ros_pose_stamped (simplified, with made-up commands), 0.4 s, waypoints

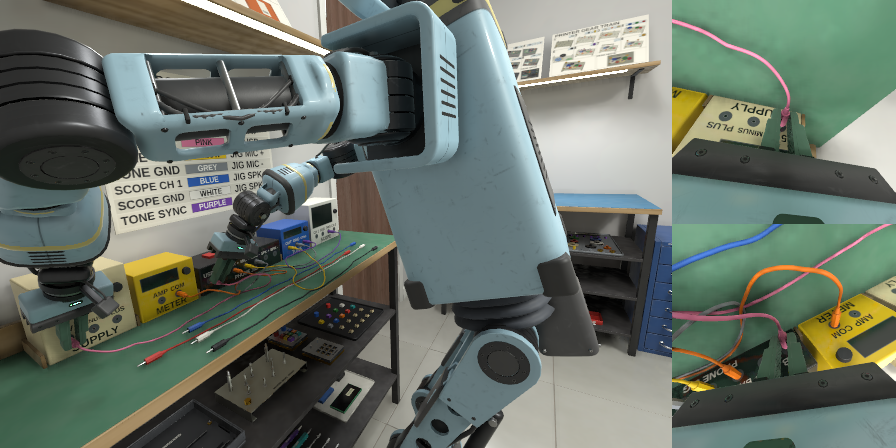R 534 195 849, 43 31 -85, 0 94 34, 10. L 533 503 847, 43 -1 -90, 1 100 0, 11. Base. Camera -156 659 1143, 54 -81 -22, -84 -54 -6
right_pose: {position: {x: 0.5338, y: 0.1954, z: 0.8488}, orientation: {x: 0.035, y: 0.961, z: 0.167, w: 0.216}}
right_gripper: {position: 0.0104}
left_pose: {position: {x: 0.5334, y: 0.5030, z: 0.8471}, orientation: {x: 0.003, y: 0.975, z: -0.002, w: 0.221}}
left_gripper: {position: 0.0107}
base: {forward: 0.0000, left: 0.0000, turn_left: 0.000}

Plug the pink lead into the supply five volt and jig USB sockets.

right_pose: {position: {x: 0.5390, y: 0.1946, z: 0.8478}, orientation: {x: 0.035, y: 0.960, z: 0.166, w: 0.222}}
right_gripper: {position: 0.0000}
left_pose: {position: {x: 0.5386, y: 0.5031, z: 0.8461}, orientation: {x: 0.003, y: 0.975, z: -0.002, w: 0.222}}
left_gripper: {position: 0.0000}
base: {forward: 0.0002, left: -0.0001, turn_left: 0.000}
